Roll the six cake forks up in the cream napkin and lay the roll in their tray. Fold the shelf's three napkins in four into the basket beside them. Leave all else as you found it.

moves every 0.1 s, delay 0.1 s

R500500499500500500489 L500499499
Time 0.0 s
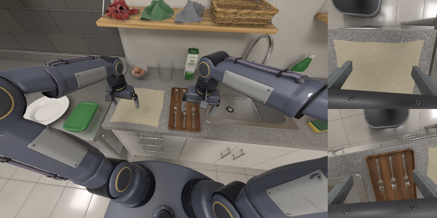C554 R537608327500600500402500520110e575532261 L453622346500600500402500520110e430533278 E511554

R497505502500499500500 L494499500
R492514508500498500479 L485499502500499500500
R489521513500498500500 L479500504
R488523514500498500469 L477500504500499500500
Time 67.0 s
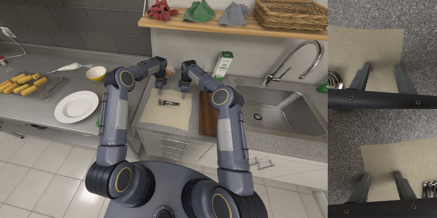C554 R536657397500600500481500402045e560584323 L495657406500600500519500598045e458576340 E511554

L500501499
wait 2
R500502497500500500492 L500501498500500500492
R500502496500500500490 L500501497500500500490
R500502496 L500501496
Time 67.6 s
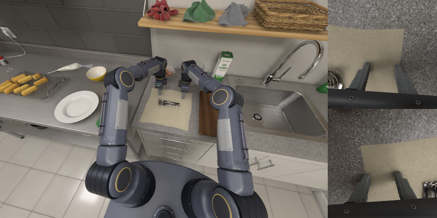C554 R536657397500600500481500402045e560584324 L495657406500600500519500598045e458576340 E511554

R500502495 L500501495
R499502495 L500501495500500500490
R500502496500500500490 L499501496500500500490
R500502496 L499501496
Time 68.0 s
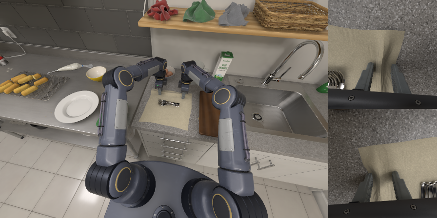C554 R536657396500600500481500402035e561583323 L495657405500600500519500598031e458575340 E511554

R500502496500500500490 L499501496500500500492
R500501495500500500490 L500501496
R500501495500500500497 L500501496500500500497
L500501496
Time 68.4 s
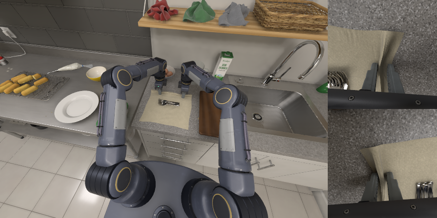C554 R536657395500600501481501402016e562582322 L495657404500600501519499598017e457574339 E511554

R500501496499500500496 L499501496499500500495
R500501495 L499500495
R500501495500500500497 L500500495500500500497
hold
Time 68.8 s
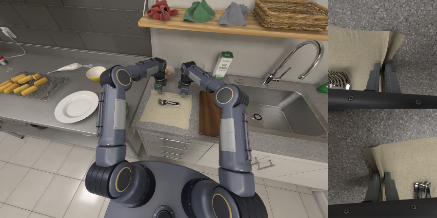C554 R535657394500600500481500402008e562581322 L494657403500600500519500598009e456573339 E511554

R500501496 L500500496500500500495
R500501496 L500500496
R500501495 L500500496
L500500497
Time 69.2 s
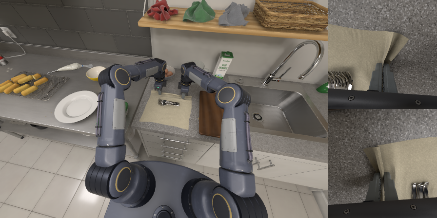C554 R535657393500600501481501402006e563579321 L494657401500600500519500598002e456572338 E511554

hold
hold
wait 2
R501497497501500500500e504500500 L500496497501500500500
R500492496502500500500 L500491496502500500500
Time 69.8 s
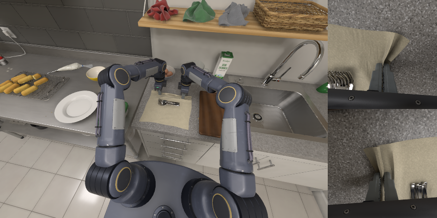C554 R535657392500600501481501402006e563579321 L494657401500600500519500598002e456572338 E511554

R500488495503500499500 L500488496503500500500
R499488495503500499500 L499488495503500499500
R499490495503500500500 L499490494503500499500
R499491494503500500500 L499490494503500499500
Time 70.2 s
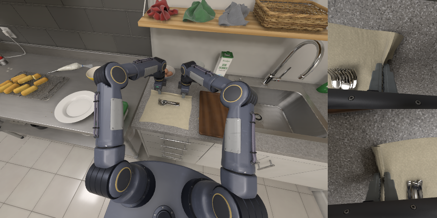C554 R535654391501600504481504402006e565575319 L494654400501600504519496598002e454567335 E511554

R500491493503500499500 L499491494503500500500
R499491492503500499500 L499491493503500500500
R499492493504500499500 L499492492504500499500
R499492492505500499500 L499492492505500499500
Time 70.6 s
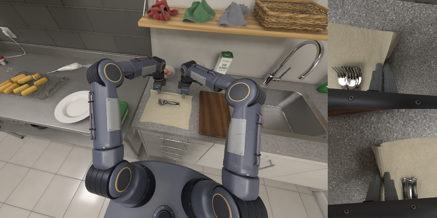C554 R535650389502600508481509402006e567569316 L494650397501600508519492598002e452562332 E511554

R498492490506500499500 L498493491506500499500
R498493489506500499500 L498493489506500499500
R498493488506500499500 L498493488506500499500
R498494488506500499500 L498494488506500499500
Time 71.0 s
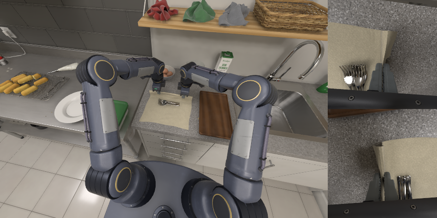C554 R534647385503599516481517403006e569563311 L493647394503599516519484597002e449556327 E511554

R498495488505500499500 L498495488506500499500
R498497488505500499500 L498496488506500499500
R498498487506500499500 L498498487506500499500
R498499487507500499500 L498499487507500499500
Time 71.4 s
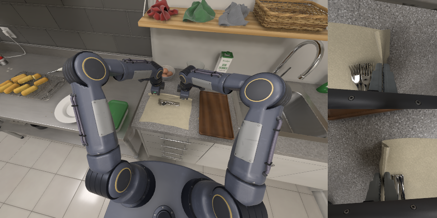C554 R533646380505597524482525405006e569556306 L492645389505597525518475595002e446550321 E511554

R498500487507500499500 L498500487507500498500
R498500487507500498500 L498500487507500498500
R498501487507500498500 L497501487507500499500
R498501487507500499500 L498501487507500499500
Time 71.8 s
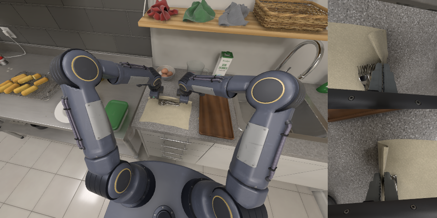C554 R532646376507594534482535408006e568551301 L491645384507594534518465592002e445546315 E511554

R498501488507500499500 L498501488507500499500
R498501488507500499500 L498501488507500499500
R498502488506500499500 L498502488506500499500
R499502489505500499500 L498502489505500499500
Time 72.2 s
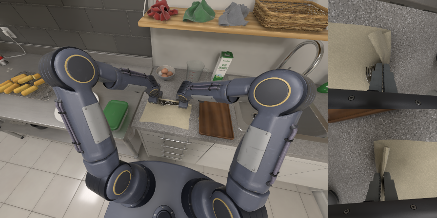C554 R531647371508589544483545412006e565546296 L490646379508589544517455588002e447541309 E511554

R498504489504500499500 L498503490505500499500
R498505489504500499500 L498505490505500499500e508496495
R499505490505500499500 L499505490505500499500
R499506490505500499500 L499506490504500499500
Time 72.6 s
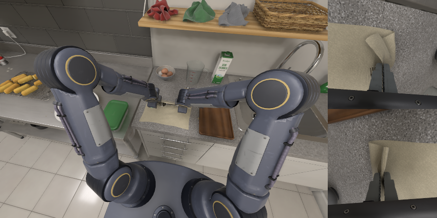C554 R530648366509586550484551415006e560543293 L489648375510586550516449584002e450539306 E511554

R498506491504500499500 L498506491504500500500
R498507492504500499500 L498507492504500500500e512499499
R499504494 L499504494503500499500e509500499
hold
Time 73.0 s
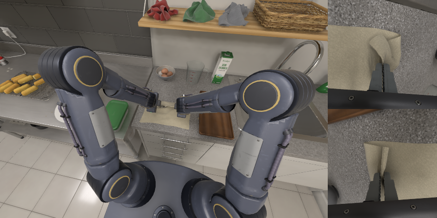C554 R530651363511582556484557419006e555542292 L489651372511583555516444581002e455538304 E511554

L500499499
hold
hold
R500500497501500500500 L500500497501500500500
R500501495502500500500 L499500494
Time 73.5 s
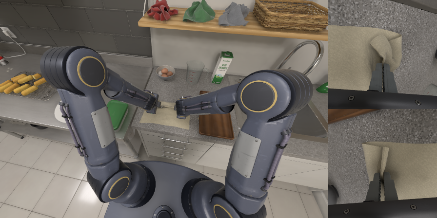C554 R530651363511582556484557419006e554542292 L489651371511582556516443580002e455538304 E511554

R499501493502500500500 L499501493502500500500
R499500493502500499500 L499501493502500500500
R500500494502500499500 L499501494502500500500
R499501494 L499500494502500499500
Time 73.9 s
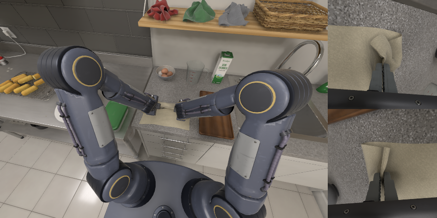C554 R529652361511580558485559421006e553542291 L488652369511581558516441579002e453538305 E511554

R499501494502500500500 L499500494
R499501494 L499500494502500500500
R500500496
L500500498
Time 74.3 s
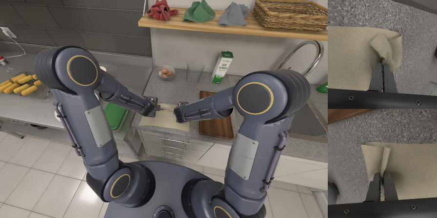C554 R529653359511579560485561422006e552541290 L488652367512579560515439578002e451538305 E511554

hold
hold
hold
L500499499500500500510
L500499499500500500506
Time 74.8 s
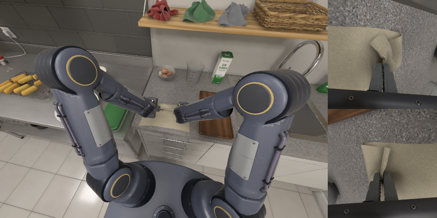C554 R529653358511579560485561422006e552541290 L488652367512579561515438577002e451539305 E511554

R500499498501500500504 L500499499500500500508
hold
hold
hold
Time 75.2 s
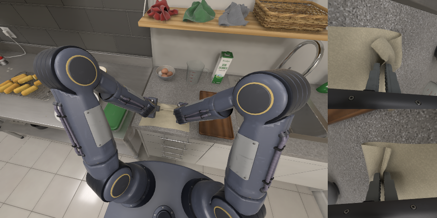C554 R529652358511579561485562423006e551541290 L488652367512579560515438577006e450539305 E511554

R501500499500500500505 L501500499500500500505
hold
hold
R499499497499500500500 L500499497
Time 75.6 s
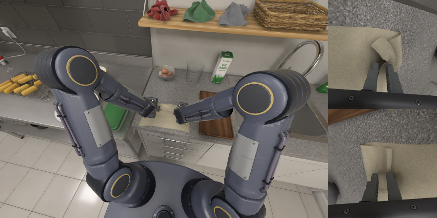C554 R529653358511579561485562423014e551541290 L488652367512579560515439577014e451539305 E511554

R499499494498500500500 L499499494499500500500
R498499491 L498499491498500500500
R498499488498500500500 L498498488498500500500
R498498487 L498498487498500501500
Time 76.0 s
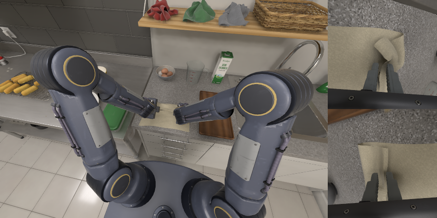C554 R528653356511580559485560422014e552541289 L487652364512580559515440579014e450538304 E511554

R499497488498500501503 L498498488498500501503
R499498490 L498498490
R499498493498501500511 L499497493498499500511
R499496495495501501500 L498497494495499502500
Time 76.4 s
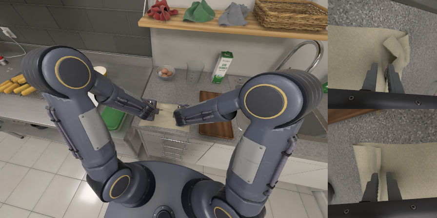C554 R527652351511581557485558420014e553539287 L486652360511581557516442580024e449536301 E511554

R500493497493500501500 L499494497493500502500
R501493498492500502500 L501492499493500501500
R500491498491500502509 L500489500491500501509
R500485498489500502500 L500485499489500502500
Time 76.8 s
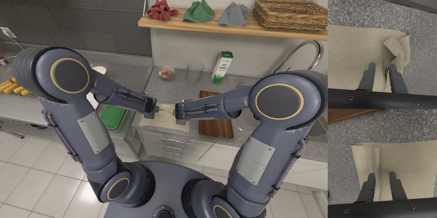C554 R527649350510587548483549415032e557539286 L486649359509587549516450585032e451534297 E511554

R500480498487500502510 L500481497486500503510
R500479498485500503500 L501480495485500503500
R500481498485499503509 L501481497485501503509
R500483501487499503500 L500483500487501502500
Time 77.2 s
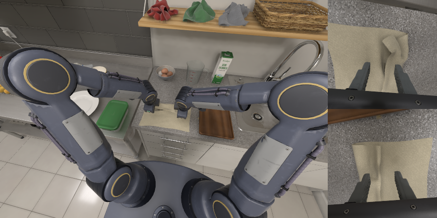C554 R527641350506595530481531407051e566539286 L486641359505595531518469593051e443535296 E511554

R501486504490500502510 L499486504489500501510
R502487508491500502500 L497487509491500501500
R502488512492500502509 L496489513491500502509
R503489516492500502500 L494489518491500502500
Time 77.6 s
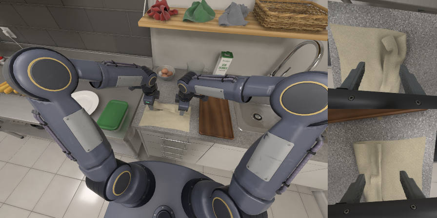C554 R528635353503599515481516403070e570542289 L485635362503599515519484597070e441537299 E511554

R504491518491500501510 L493490521492500502510
R505492521491500501500 L492491523492500502500
R505493521493500502500 L492493522492500502500
R503496512496500501500 L495496513
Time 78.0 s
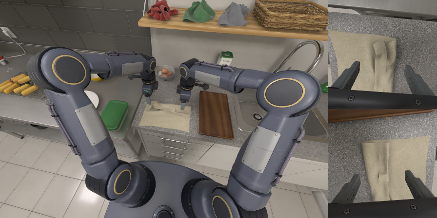C554 R529632361500600502481502402082e570547296 L482631371501600502519498598082e443541307 E511554

L499498503
hold
hold
R490509504500500501496
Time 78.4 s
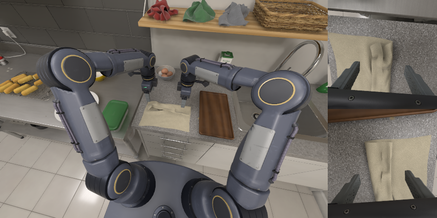C554 R530631363500600500481500402082e570550299 L481631373500600500519500598082e444543311 E511554

R479518508500500502493
R474522508501500502500
R475521507501500502489
R479519506501500503500
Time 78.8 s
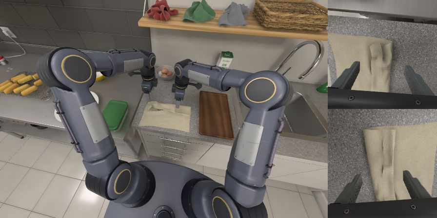C554 R521639366498600500481500402071e566553304 L481631373500600500519500598082e444543310 E511554

R482518505501500503497
R487515504501501503500
R491514503
R496512501500500501500
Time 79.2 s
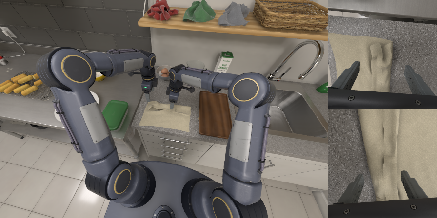C554 R514646369494600501480500402068e562558309 L481631373500600500519500598082e444543310 E511554

R498511499
R499511499
R499511499
R500509499
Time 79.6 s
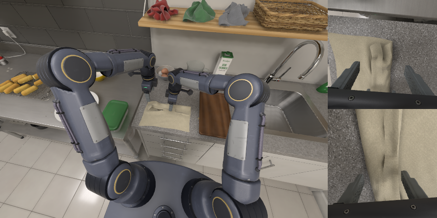C554 R513651369494600501481500402068e561561311 L481631373500600500519500598082e444543310 E511554

R500508499
R500508499
R500507499
R500505499
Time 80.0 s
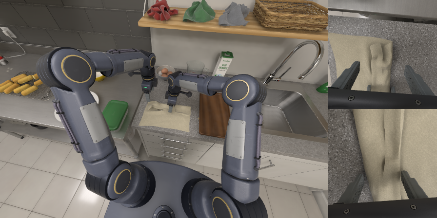C554 R513655369494600501481500402068e560562312 L481631373500600500519500598082e444543310 E511554

R500503499
hold
R501500499
hold
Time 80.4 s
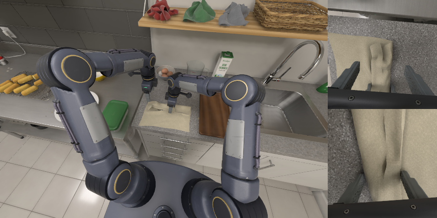C554 R513657369494600501481500402068e560563313 L481631373500600500519500598082e444543310 E511554

hold
R500499498501500500497
R500499497
R500499496
R500499496
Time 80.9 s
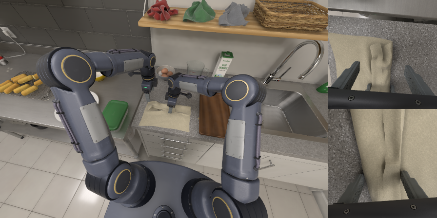C554 R513657368494600502481501402068e560563312 L481631373500600500519500598082e444543310 E511554

R499499496
R499499496500500501497
R500500496
R500500496500500500497
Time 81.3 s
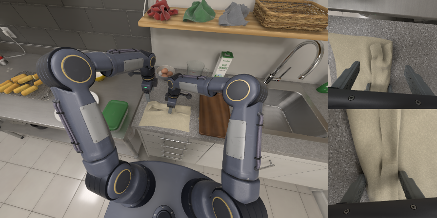C554 R512656367493600502481500402062e560562312 L481631373500600500519500598082e444543310 E511554

R500499496
R500499496500500500497
R500499496
R500499496500500500497
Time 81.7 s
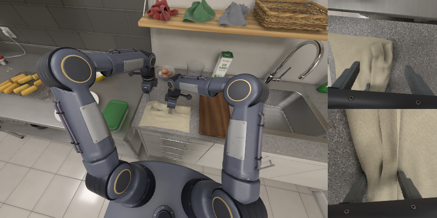C554 R512657366493600502481500402056e561561311 L481631373500600500519500598082e444543310 E511554

R500499496
R500500496500500500497
hold
R500499498500500500497
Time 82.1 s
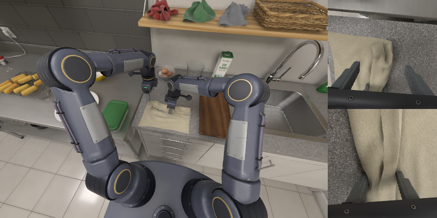C554 R512657365493600502481500402051e561561311 L481631373500600500519500598082e444543310 E511554

hold
R500499499500500500497
hold
R500499499500500500497
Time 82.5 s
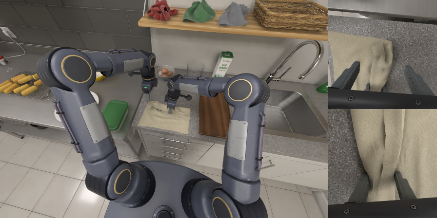C554 R512657365493600502481500402045e561561311 L481631373500600500519500598082e444543310 E511554

hold
R500499499500500500497
hold
R501500499500500500497
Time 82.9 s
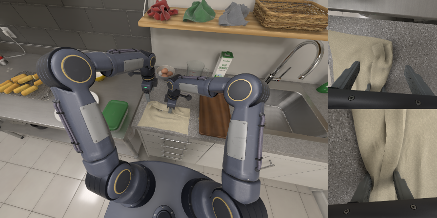C554 R512656365493600501481500402039e560561311 L481631373500600500519500598082e444543310 E511554

hold
R501500499500500500497
hold
R500499499500500500497
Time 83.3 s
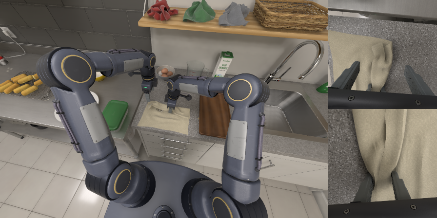C554 R512657365493600501481500402033e560561311 L481631373500600500519500598082e444543310 E511554

hold
R500499499500500500497
hold
R500499498500500500497
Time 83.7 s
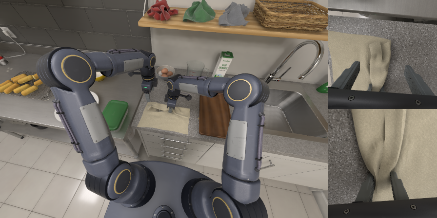C554 R512657365493600501481500402029e560561311 L481631373500600500519500598082e444543310 E511554

hold
hold
R501500499
hold
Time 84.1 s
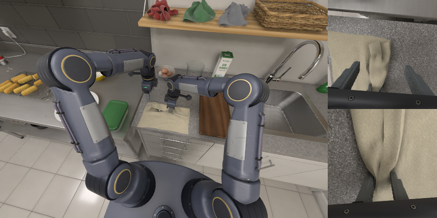C554 R512656365493600501481500402028e560561311 L481631373500600500519500598082e444543310 E511554

hold
hold
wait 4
R500498499506500499500
R500497499511500499500
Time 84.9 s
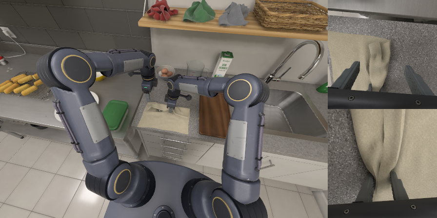C554 R512657365494600502480500402028e560561311 L481631373500600500519500598082e444543310 E511554

R500496499513499498500
R500496499513499498500
R499496499512500498497
R500497499512500497500
